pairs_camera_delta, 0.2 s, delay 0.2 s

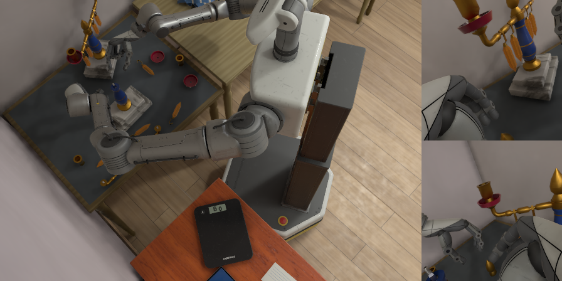R -360 -288 1762, -14 95 26, -97 -19 15, 26, tips 14 21 134, 17 80 136, 7 47 80, -11 44 71. L -488 -165 1801, 14 22 97, 66 71 -26, 41, tips 14 -22 134, 25 -79 135, 6 -79 136, -11 -80 131. Base. Camera 1702, -7 -38 -92

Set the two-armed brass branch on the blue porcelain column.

R: position x=+0 y=+0 z=+0 grip=+1 thumb thumb_x=+0 thumb_y=+0 thumb_z=+0 index index_x=+0 index_y=+0 index_z=+0 middle middle_x=+0 middle_y=+0 middle_z=+0 ring ring_x=+0 ring_y=+0 ring_z=+0 | L: position x=-14 y=-5 z=+33 rotation rx=-5.5 ry=-0.5 rz=+7.8 grip=+1 thumb thumb_x=+0 thumb_y=+0 thumb_z=+0 index index_x=+0 index_y=+0 index_z=+0 middle middle_x=+0 middle_y=+0 middle_z=+0 | base forward=+0 left=+0 turn_left=+0.0
